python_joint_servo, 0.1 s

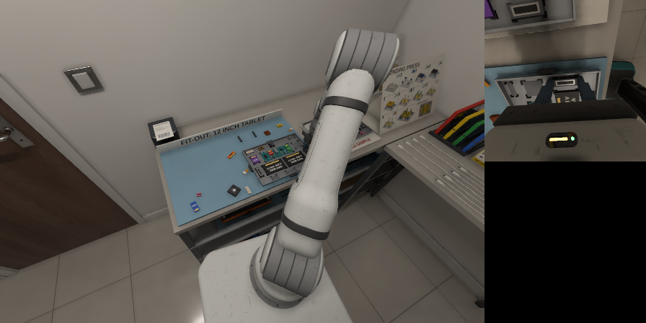R joints 39 39 105 0 36 43, 468 -334 30, 0 0 -100, -99 -13 0, 47. Torso joints 492. Base. Head -17 52. Camera -4 128 697, 59 -18 -78, -29 -96 0
arm.servo_j([0.687, 0.675, 1.838, 0.000, 0.630, 0.756])
arm.gripper.move(0.047)
torso.move(0.492)
base.move(0.000, 0.000, 0.000)
head.move(-0.299, 0.899)

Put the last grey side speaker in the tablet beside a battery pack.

arm.gripper.move(0.062)
